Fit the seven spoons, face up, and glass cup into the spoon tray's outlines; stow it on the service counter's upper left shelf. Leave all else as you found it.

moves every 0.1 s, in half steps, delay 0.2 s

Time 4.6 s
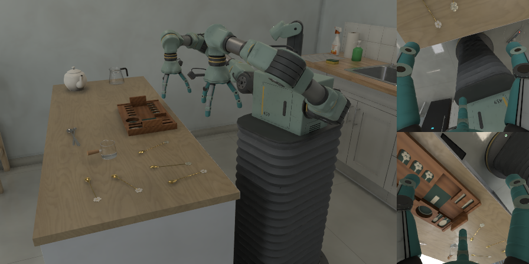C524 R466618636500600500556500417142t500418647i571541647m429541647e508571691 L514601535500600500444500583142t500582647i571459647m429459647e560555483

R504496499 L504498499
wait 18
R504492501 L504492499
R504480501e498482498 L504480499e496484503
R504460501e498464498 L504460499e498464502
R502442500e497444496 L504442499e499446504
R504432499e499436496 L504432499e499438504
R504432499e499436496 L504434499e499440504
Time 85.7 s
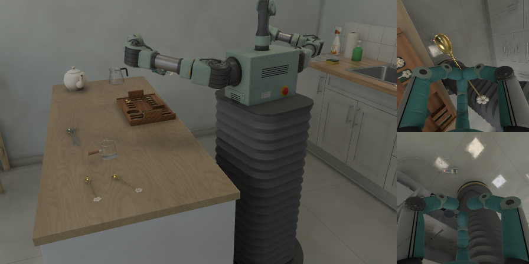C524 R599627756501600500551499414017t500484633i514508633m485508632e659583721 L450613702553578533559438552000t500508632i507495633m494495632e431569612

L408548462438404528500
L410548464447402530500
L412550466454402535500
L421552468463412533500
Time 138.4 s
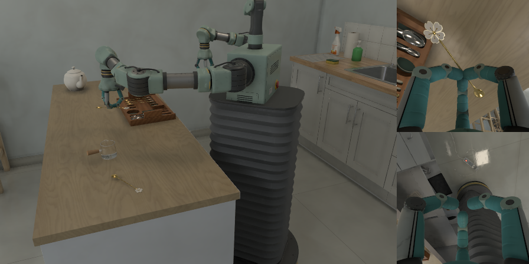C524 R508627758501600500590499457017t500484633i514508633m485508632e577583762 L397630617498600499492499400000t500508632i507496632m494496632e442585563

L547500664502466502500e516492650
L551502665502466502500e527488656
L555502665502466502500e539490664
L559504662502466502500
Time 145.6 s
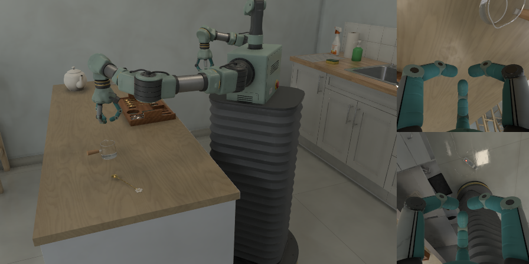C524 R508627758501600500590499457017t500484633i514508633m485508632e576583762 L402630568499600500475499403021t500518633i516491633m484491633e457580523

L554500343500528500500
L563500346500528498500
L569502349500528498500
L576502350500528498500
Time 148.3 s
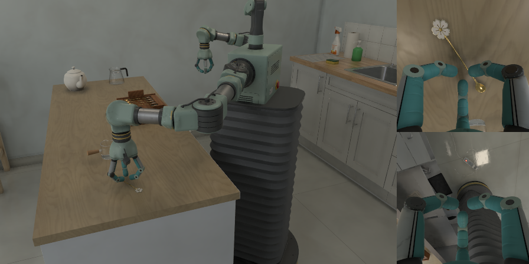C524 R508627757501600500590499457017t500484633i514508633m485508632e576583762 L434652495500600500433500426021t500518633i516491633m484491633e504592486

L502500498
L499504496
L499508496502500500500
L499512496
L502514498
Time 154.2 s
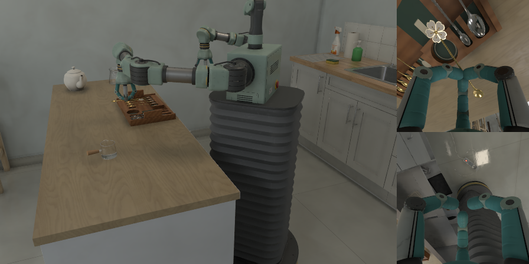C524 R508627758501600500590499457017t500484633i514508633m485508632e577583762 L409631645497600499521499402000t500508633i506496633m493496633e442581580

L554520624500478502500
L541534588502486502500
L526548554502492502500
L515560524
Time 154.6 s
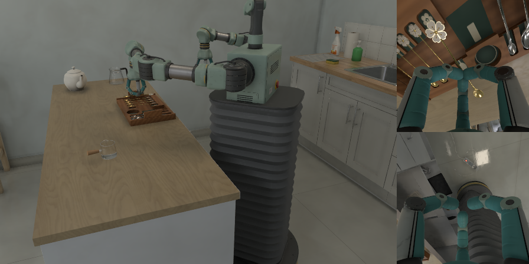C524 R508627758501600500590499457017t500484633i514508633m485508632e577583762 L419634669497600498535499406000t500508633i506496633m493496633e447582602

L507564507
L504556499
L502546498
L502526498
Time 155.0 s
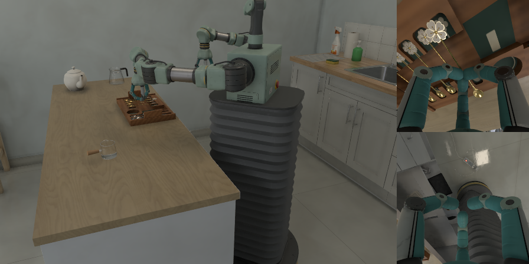C524 R508627758501600500590499457017t500484633i514508633m485508632e576583762 L421643674497600499537500407000t500508633i506496633m493496633e449588609

hold
hold
L503498495
hold
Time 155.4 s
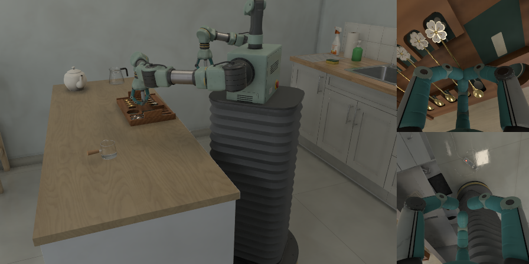C524 R508627758501600500590499457017t500484633i514508633m485508632e577583762 L421648675496600499537500407000t500508633i506496633m493496633e449592609

hold
L503498495500498500500
hold
L505500493500496500500
L505500493500496500500
L507502493500496500500
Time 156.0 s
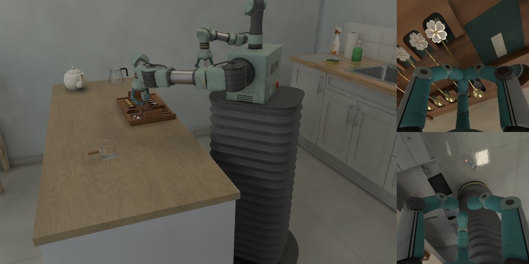C524 R508627758501600500590499457017t500484633i514508633m485508632e576583762 L421648674496600499538500407000t500508633i506496633m493496633e449592609

L505504495500496500500
L505508495
L503510495
L503508495
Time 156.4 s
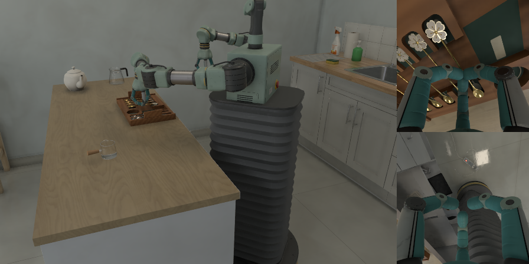C524 R508627758501600500590499457017t500484633i514508633m485508632e576583762 L422649674497600499540500408000t500508633i506496633m493496633e449593608

L501506496
hold
hold
L502498498
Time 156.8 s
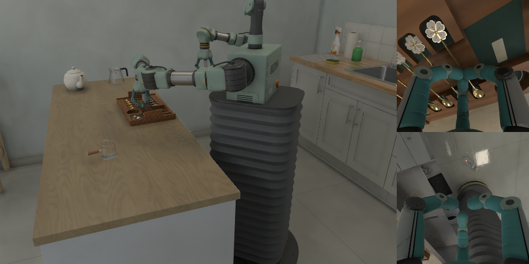C524 R508627758501600500590499457017t500484633i514508633m485508632e576583762 L422651674497600499540500409000t500508633i506496633m493496633e449594608

hold
hold
hold
hold
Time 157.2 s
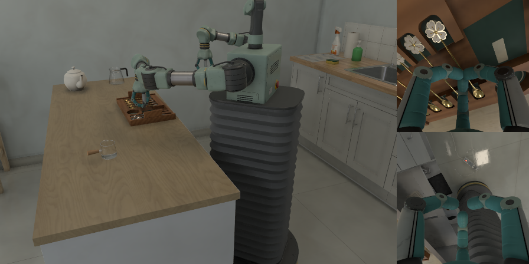C524 R508627758501600500590499457017t500484633i514508633m485508632e576583762 L422651674497600499540500409000t500508633i506496633m493496633e449594608

L503498493
hold
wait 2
L501498496
hold
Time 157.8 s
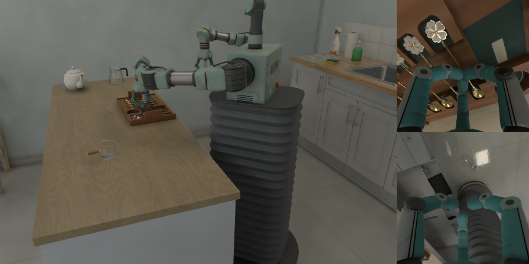C524 R508627758501600500590499457017t500484633i514508633m485508632e576583762 L422651673497600499540500408000t500508633i506496633m493496633e449594607

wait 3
L500498498t500499498i498501497m503501497
Lt500503499i502499499m498499499
Lt500506500i505497500m495497500
Li506496501
Li504497501
hold
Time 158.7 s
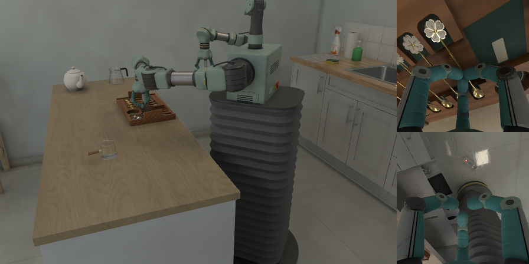C524 R508627758501600500590499457017t500484633i514508633m485508632e576583762 L421651673497600499540500409005t500511632i508495632m491495632e449594608

hold
L502494498
L502492498
L502488498
L504476497
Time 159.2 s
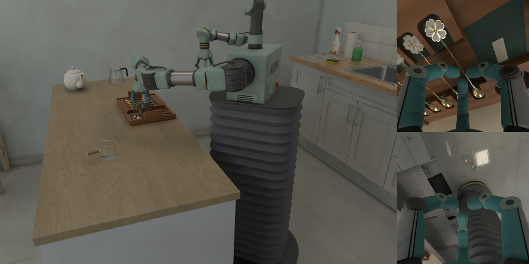C524 R508627758501600500590499457017t500484633i514508633m485508632e576583762 L421651673497600499540500408012t500514632i512493633m488493633e449594608

L504460497
L504438497
L503422495
L503414495
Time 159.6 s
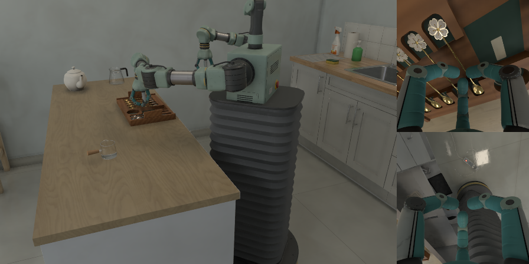C524 R508627758501600500590499457017t500484633i514508633m485508632e576583762 L421648674496600499540500408012t500514632i512493633m488493633e449592608

L503420495
L501444496
L502468498
hold
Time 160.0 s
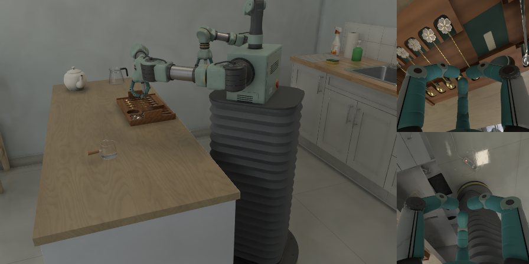C524 R508627758501600500590499457017t500484633i514508633m485508632e576583762 L422636674496600499540500408012t500514632i512493633m488493633e449584608

hold
hold
Lm499500500
Lt500508506i507496506m493496506
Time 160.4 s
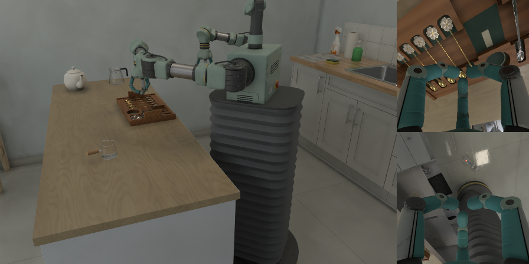C524 R508627758501600500590499457017t500484633i514508633m485508632e576583762 L422632674497600499540500408012t500514632i512493633m488493633e449581608

Lt500525515i525486516m475485516
Lt500548516i544475516m456474516
Lt500555508i545474508m455474508
Lt500538500i535480498m464480498
Lt500521496i519489496
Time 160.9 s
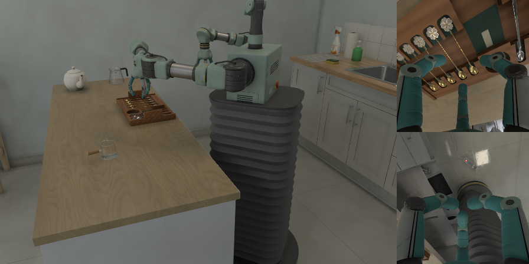C524 R508627758501600500590499457017t500484633i514508633m485508632e576583762 L422632674497600499540500408086t500551650i544474651m456474650e449581608

Li509495497
Lm497498499
Lt500502500
Rt500497503i502502503m498502503 Lt500501500
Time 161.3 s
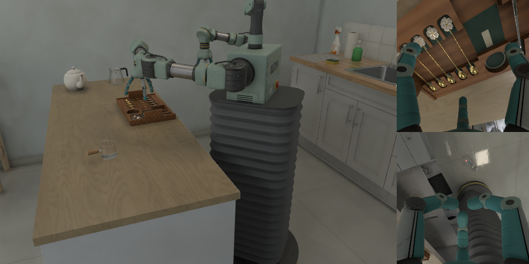C524 R508627758501600500590499457017t500484633i514508633m485508632e576583762 L422632674497600499540500408142t500581647i570459647m430460647e449581608

Rt500482512i516509512m485509512
Rt500460516i537521516m464521517
Rt500445510i547527510m453527511
Rt500455502i541524502m459524502
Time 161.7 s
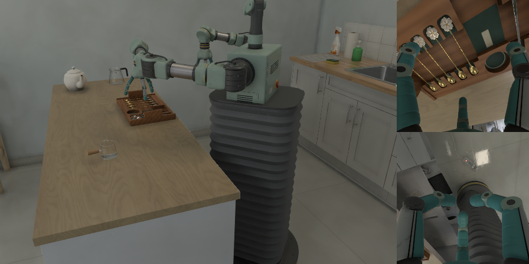C524 R508627758501600500590499457038t500473642i523513641m477513641e576583762 L422632674497600499540500408142t500582647i571459647m429459647e449581608

Rt500473497i524514497
hold
hold
Rt500500499i500500499 L503496493t500499500i499500500m501500500
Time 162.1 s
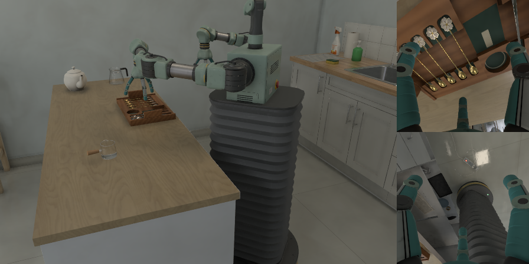C524 R508627758501600500590499457142t500420647i569540648m431540648e576583762 L422632674497600499540500408142t500582647i571459647m429459647e449581608

Rt500513500i493496500m507496500 L501484484t500491500i492505500m508505500
Ri490494500m510494500 L500470467502502500500t500488500i490506500m510506500
Rt500511500i490494500 L494470426502506500500t500489500i491506500m510506500
Rt500506500i491495500m508495499 L490480382502508500500t500492499i491505499m509505499
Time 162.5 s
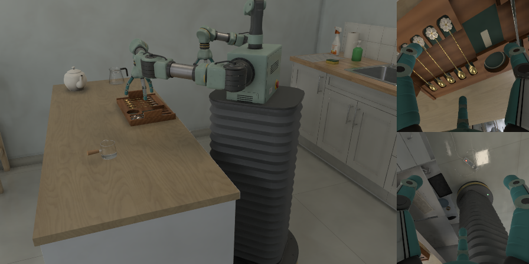C524 R508627758501600500590499457135t500426647i566538647m434538648e576583762 L422631673497600499540500408136t500576647i566462647m434462647e449581608

Rt500505499i491495499m508495499 L488492348500510498500t500494500i491505500m510505500
Rt500504499i491495499m509495499 L487496334500512498500t500495500i490505500m510506500
Rt500505500i490494500m510495500 L487498332500512498500t500494500i490506500m510506500
Rt500507500i489494500m510494500 L487498334500512498500t500493500i490506500m510506500e495510354
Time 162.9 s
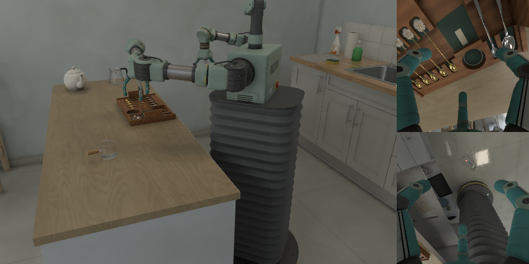C524 R508627758501600500590499457110t500436647i554531647m445531647e576583762 L420629655497600500536501407111t500565647i554469647m446469647e444580592

Rt500508500i489494500m511494500 L487498334500512498500t500492500i490506500m510506500
Rt500508500i496498500m504497500 L487496334500512498500t500492500i496502500m504502500
Rt500508500i496498500m504497500 L487498332500512498500t500492500i496502500m504502500
Rt500508500m503498500 L487498332500512498500t500491500
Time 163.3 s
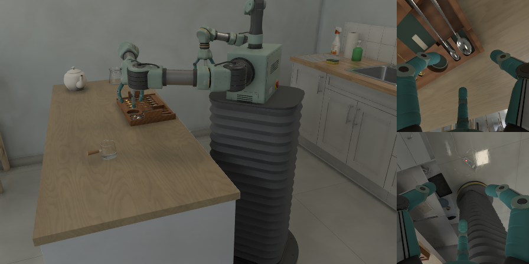C524 R508627758501600500590499457086t500444646i542524646m457525647e577583762 L417628628497600500529501404086t500557647i542476647m458476647e442581566

Rt500499500i499499500m502499500 L487498334500512498500t500502500
Rt500502500i493496499m508496499 L485498334498512498500t500498500i492505499m507504499
Rt500504500i499499500m501499500 L486498336498512498500t500496500i499501500m501501500
Rt500504500i497498500m503499500 L486498336500512498500t500496500i498501500m503502500
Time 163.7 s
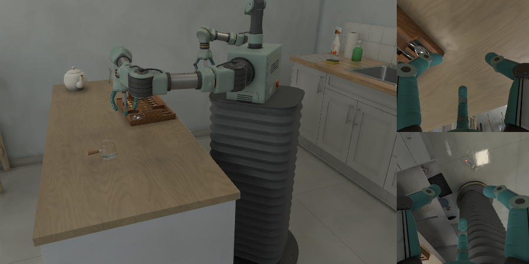C524 R508627758501600500590499457079t500450647i540523646m460523647e577583762 L414628601498600500523501403079t500551647i540477647m461477647e447581542

Rt500507499i494497499m506497499 L488498335500512498500t500492499i495503499m505503499
Rt500502500i502501500m498501500 L487498334500510498500t500498500i502499500m498499500
L487496334500510498500
L486498340500510498500
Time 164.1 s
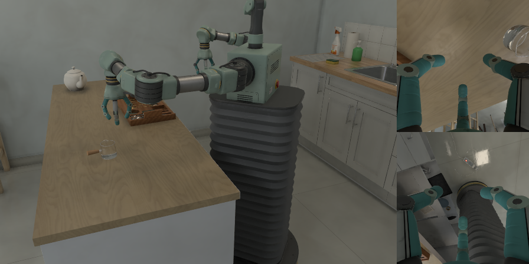C524 R508627758501600500590499457066t500456646i534520646m466520646e577583762 L411629575499600500516500401067t500544646i535480646m466480646e456581524

L490508359500510498500
L491520388498510500500
L495530430498506500500
L500532465
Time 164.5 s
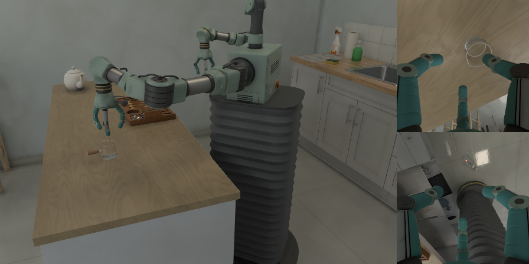C524 R508627757501600500590499457073t500455646i538522646m461522646e576583762 L408629550500600501511501401073t500545647i539478647m462478646e466581511

L502522489
hold
hold
hold
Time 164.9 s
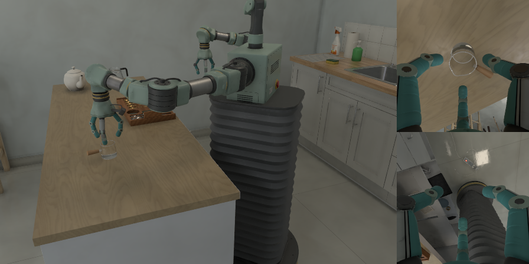C524 R508627758501600500590499457073t500455646i539522646m461522646e576583762 L408634543500600500509500400073t500545647i539478647m461478646e469582508

L502498500
hold
R504498501
hold
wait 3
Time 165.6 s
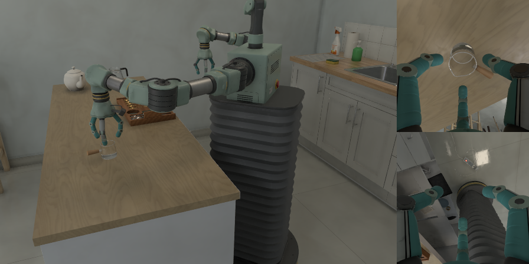C524 R508627758501600500590499457073t500455646i539522646m461522646e577583762 L408634543500600500509500400073t500545647i539478647m461478646e469583508

L502504500
L502512500
L502522500500502500500
L502530500
L502534500500504500500
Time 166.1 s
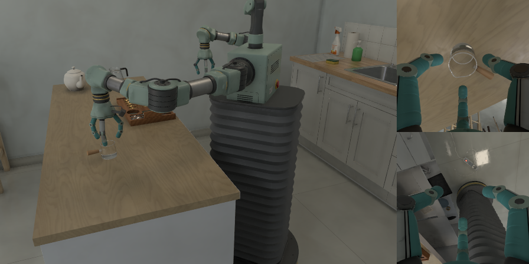C524 R508627758501600500590499457073t500455646i539522646m461522646e577583762 L408636543500600500509500400073t500545647i539478647m461478646e469583508

L500536500
L500532500502504502500
L500524500
L502514500
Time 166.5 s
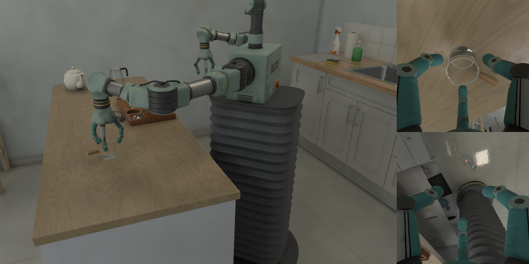C524 R508627758501600500590499457073t500455646i539522646m461522646e577583762 L407642543500600500507499400073t500545647i539478647m461478646e469585508

L502504500500500500500
L502500502
Lt500496500i496502500m504502500
Lt500495500
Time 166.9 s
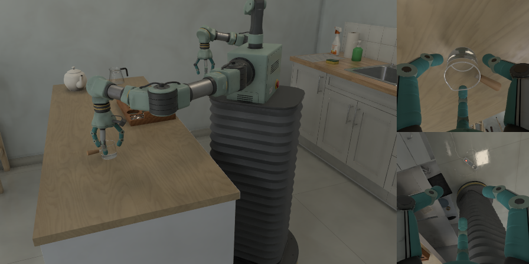C524 R508627758501600500590499457073t500455646i539522646m461522646e577583762 L407644543500600500506500400073t500545647i539478647m461478646e469586508

Lt500495500i496502500m504502500
Lt500494500i496503500m504502500
Lt500494500i496503500m504503500
Lt500494500i496503500m504503500
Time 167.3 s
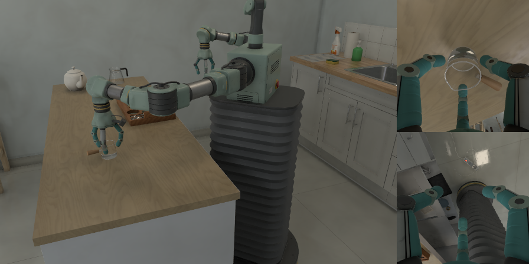C524 R508627758501600500590499457073t500455646i539522646m461522646e577583762 L407644544500600500506500400065t500540647i535480647m465480647e469586508

Lt500494500i495502500m504503500
Lt500499500i499500500m504502500
Lt500498500i499501500m501500500
Lt500493498i493505498m507504498
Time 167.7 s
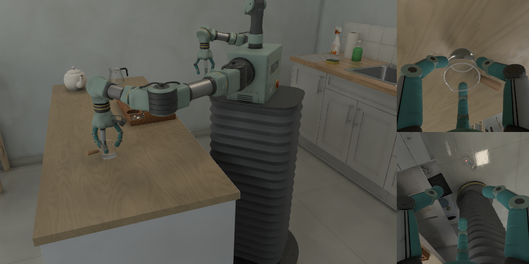C524 R508627758501600500590499457073t500455646i539522646m461522646e577583762 L407644544500600500506500400054t500533647i531482647m469482647e469586508

Lt500488496i486508495m513507495
Lt500485494i482511493m517510493
Lt500486495m517510494
Li483510494
Lt500487496
hold
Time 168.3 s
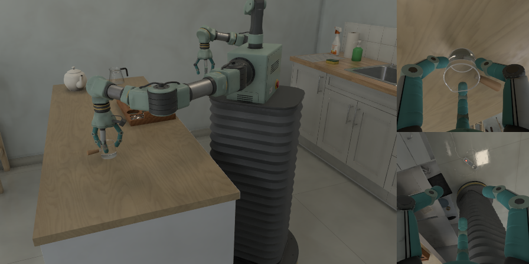C524 R508627758501600500590499457073t500455646i539522646m461522646e577583762 L407645544500600500506500400051t500531646i530483646m470483646e469586508

hold
hold
hold
L504496501
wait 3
Rt500504500i497498500m504498500 L502490500
Rt500512500i490494500m510494500 L502482500
Rt500512500i490494500m510494500 L502464500
Rt500512500i490494500m510494500 L502444502
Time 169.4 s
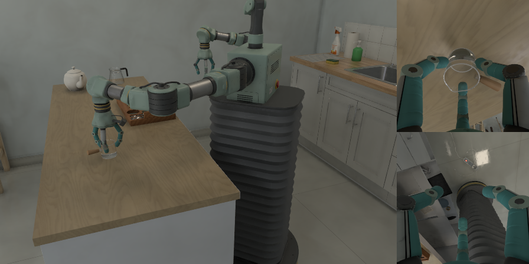C524 R508627758501600500590499457072t500456647i538522646m462522646e577583762 L407644544500600500506500400051t500531646i530483646m470483646e469586508

Rt500511500i490494500m510494500 L503410506500504500500
Rt500503499i497498499m503498499 L503386516500514500500
Rt500506498i493496498m507496498 L504392542500538500500
Rt500499500i499500500m501500500 L506420574500566500500
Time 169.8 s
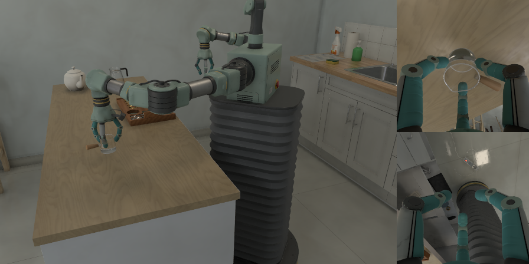C524 R508627758501600500590499457043t500472647i526515646m474515647e577583762 L407637544500600500506500400051t500531646i530483646m471483646e468584508

Rt500503500i497498500m504498500 L505456605498592500500
Rt500504499i495498499m505497499 L507480623498608500500
Rt500499500i500500501m500500501 L506492631500618500500
Rt500502500i497498499m503498499 L507496635500620500500i482509494e451476574
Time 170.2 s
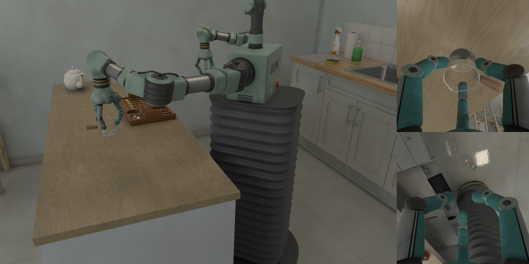C524 R508627758501600500590499457035t500475646i522513646m478513646e577583762 L408623553500600500476500403051t500531646i530483646m471483646e464578513

Rt500497501i502501501m498501501 L507498635500622500500
Rt500502500i498499499m503498499 L507498635500622500500
Rt500504499i495497498m505497498 L507496635500622500500
L507496635502622500500
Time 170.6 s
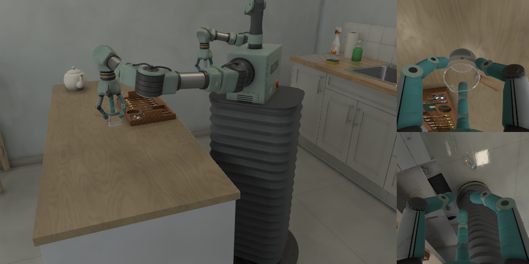C524 R508627758501600500590499457030t500476646i520511645m481511646e577583762 L408622575500600499421500438051t500531646i530482646m470483646e456574524

R502498500t500498501i503501502m497502502 L507498635502622498500
L507498635502622498500
Rm495503502 L507498635500622500500
L507496633502622500500
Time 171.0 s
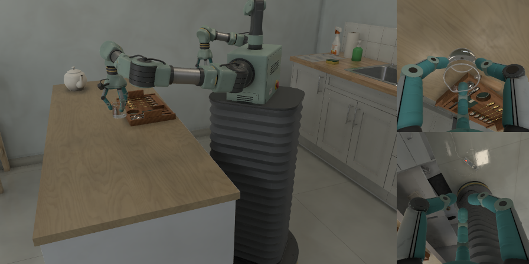C524 R508627758501600500590499457023t500479645i517509644m484509645e577583762 L409622597500600499400500503051t500531646i530482646m470483646e449570539

L507496633502622500500
Ri500501500 L507496633502622500500
L507498633502622500500
L508500631502620500500
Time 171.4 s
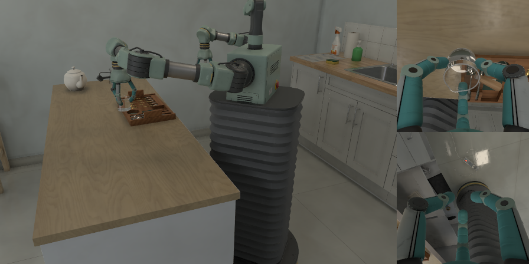C524 R508627758501600500590499457032t500476646i521512647m479512647e577583762 L410622619501600499424501565051t500531646i530482646m470483646e445567558

L506504619502610500500
L507512602502596500500
L506524576502572500500
L505538550502550500500
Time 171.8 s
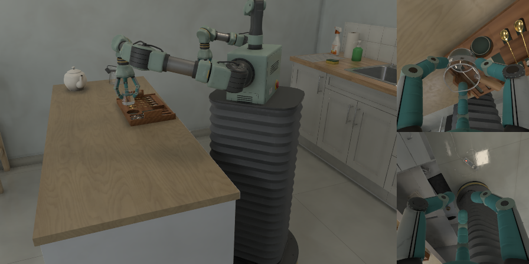C524 R508627758501600500590499457032t500476646i521512647m479512647e577583762 L411622641501600499481501598051t500531646i530482646m470483646e444565579

L502550524500528500500
L501556508
L502552500500504502500
L502542498
